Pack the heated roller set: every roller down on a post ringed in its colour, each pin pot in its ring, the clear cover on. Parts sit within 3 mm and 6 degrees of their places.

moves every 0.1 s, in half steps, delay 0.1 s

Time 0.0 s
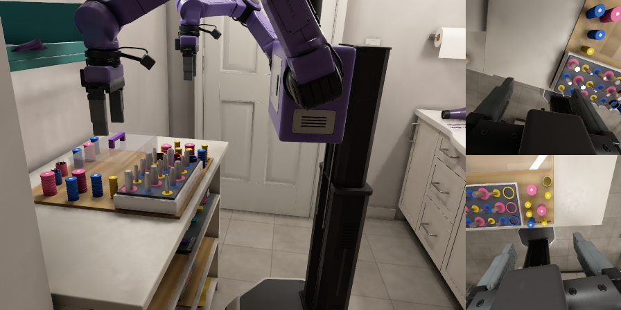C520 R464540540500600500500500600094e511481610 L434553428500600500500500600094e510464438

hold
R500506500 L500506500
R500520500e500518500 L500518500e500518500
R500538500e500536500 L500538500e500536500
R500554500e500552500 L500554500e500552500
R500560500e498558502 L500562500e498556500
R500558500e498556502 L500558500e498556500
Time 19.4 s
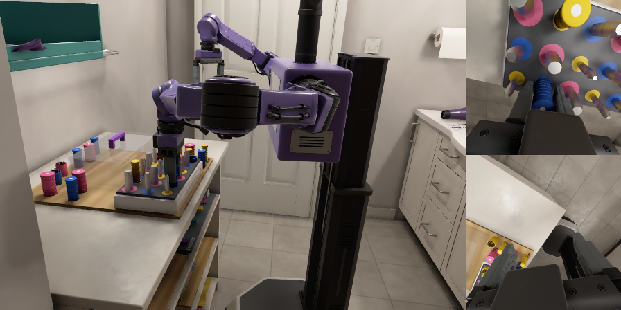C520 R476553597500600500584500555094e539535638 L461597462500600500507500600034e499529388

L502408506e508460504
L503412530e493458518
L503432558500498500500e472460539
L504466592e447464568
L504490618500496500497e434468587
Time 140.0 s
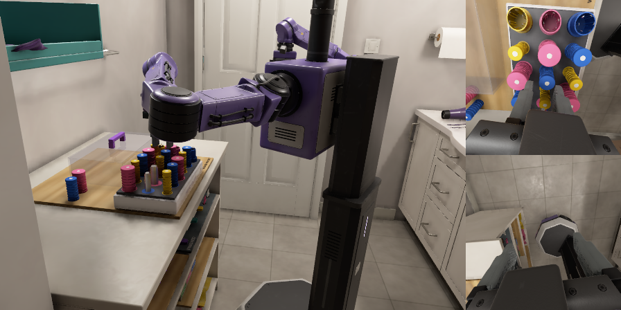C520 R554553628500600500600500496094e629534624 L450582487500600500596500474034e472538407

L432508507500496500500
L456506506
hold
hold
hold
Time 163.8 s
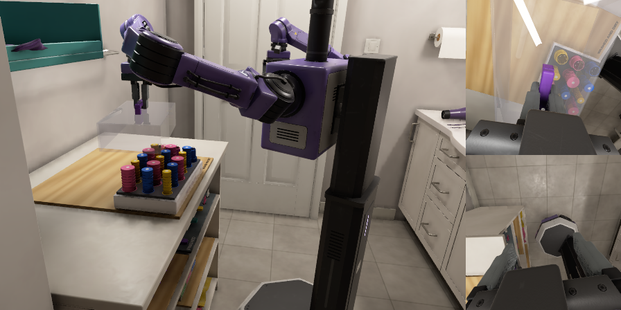C520 R547553627500600500600500501094e623534627 L431559506499600500600501502016e462516426

L576508410500520500500
L572506413500522498500
L562504427500520498500
L547502442500516498500
L530502465
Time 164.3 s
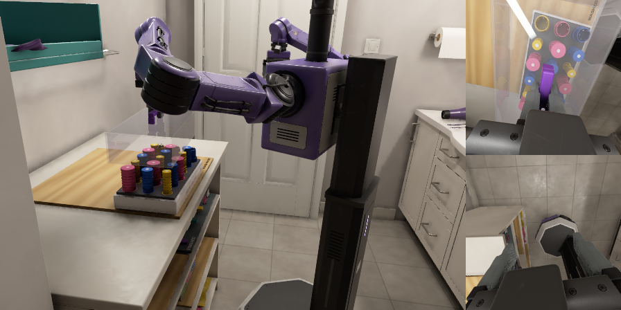C520 R547553627500600500600500501094e623534627 L447561486500600500599500490016e471527409

hold
hold
hold
hold
L502504498
L504510498
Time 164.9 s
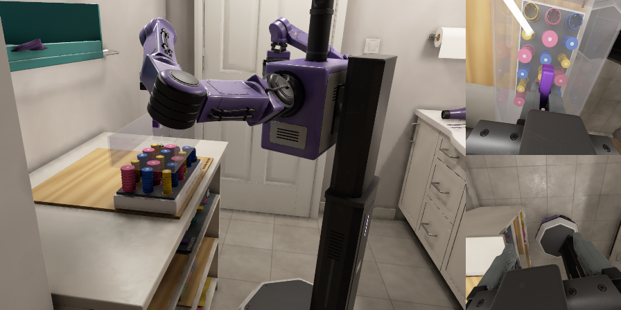C520 R547553627500600500600500501094e623534627 L451561482500600500599500486016e474531405

L502524498
L502536498
L500548500
L502552500
L502552500
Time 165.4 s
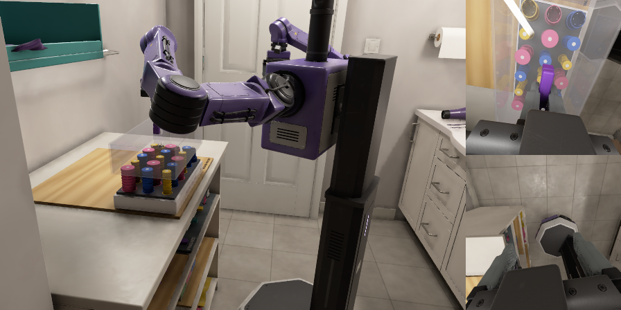C520 R547553627500600500600500501094e623534627 L451566482500600500599500486016e475533404

L500546500
L500538500
L500530500
L502522500
L502516498
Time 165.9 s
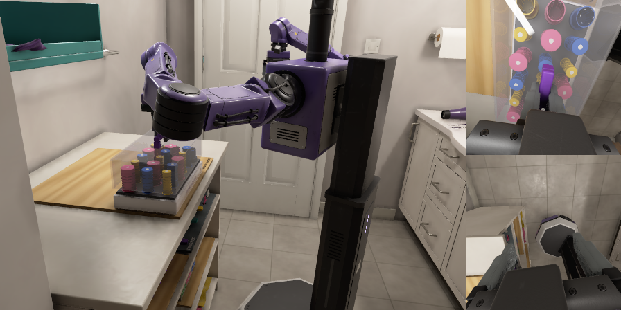C520 R547553627500600500600500501094e623534627 L451577482500600500599500486016e476536403

L502512500
L500510500
L500506500
L500504500498500500516
L500502500498500500500
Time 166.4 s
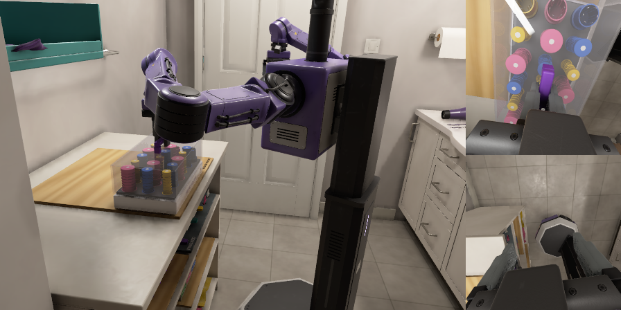C520 R547553627500600500600500501094e623534627 L451580482500600501599500486016e477537402

hold
hold
L500496500
L500480498
L500456500
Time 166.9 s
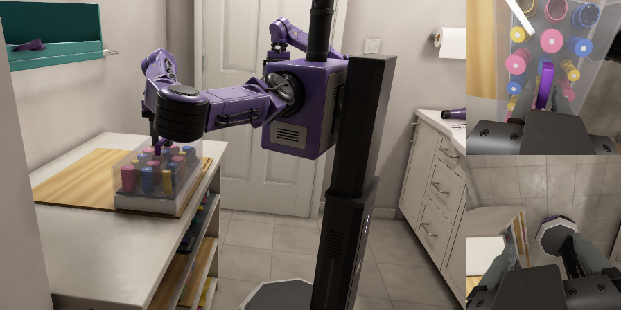C520 R547553627500600500600500501094e623534627 L451580482500600500599500486032e476537403

L500422500
L500398500
L500398500
L502416500
L502450500
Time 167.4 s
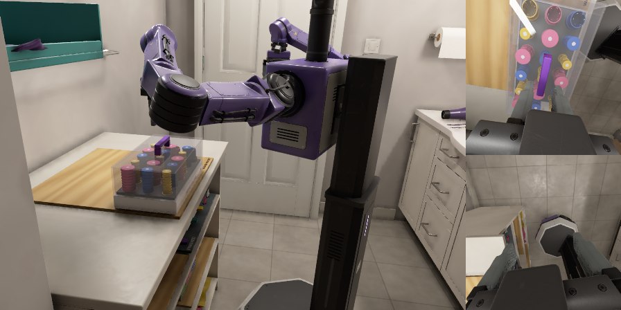C520 R547553627500600500600500501094e623534627 L451563482500600500599500486032e475533404

L500476500
hold
hold
hold
hold
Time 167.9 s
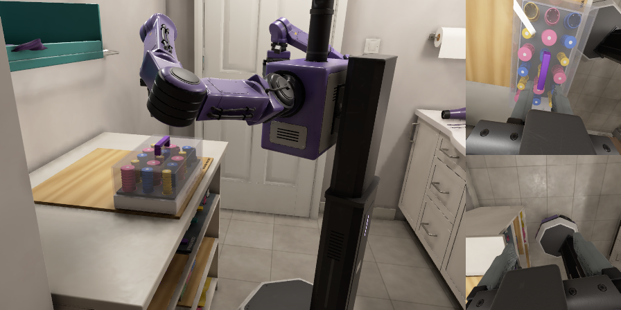C520 R547553627500600500600500501094e623534627 L451559482500600500599500486032e474530405

hold
hold
hold
hold
hold
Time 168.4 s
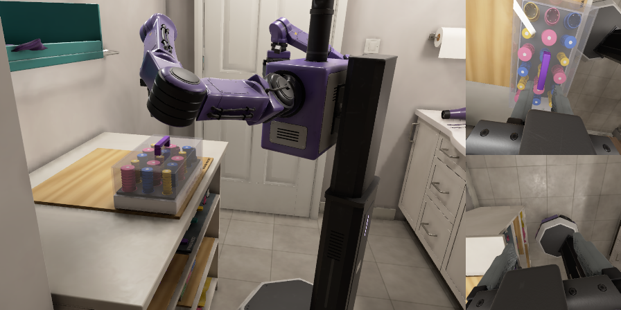C520 R547553627500600500600500501094e623534627 L451559482500600500599500486032e474530405

done
